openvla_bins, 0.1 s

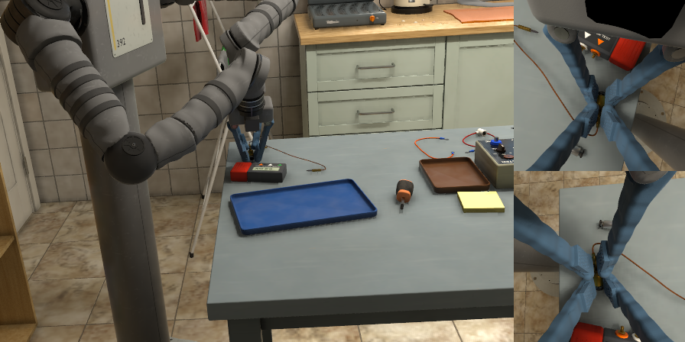R -13 -37 1562, 2 70 71, 99 -10 7, 11. L -17 -64 1585, 10 99 3, -99 10 -7, 4. Camera 582, -7 -92 -38

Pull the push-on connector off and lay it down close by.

128 128 128 128 128 128 0 128 127 129 128 128 128 0
